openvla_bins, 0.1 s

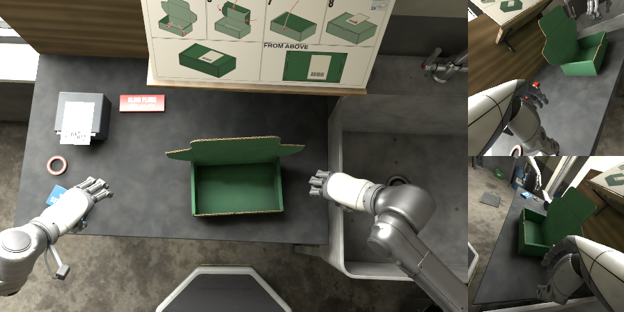R 229 102 964, -1 20 98, -86 -50 9, 40, tips 14 23 134, 25 79 136, 6 79 135, -11 80 131. L -333 128 959, 4 14 99, -53 85 -10, 76, tips 11 -5 134, 25 -97 135, 6 -97 135, -11 -98 131. Base. Camera 1079, 1 -20 -98

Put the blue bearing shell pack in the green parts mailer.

128 128 128 128 128 128 97 128 128 128 128 128 128 128 128 128 128 128 128 111 126 135 127 126 124 187 128 128 128 128 128 128 128 128 128 128 128 128 128 128 128
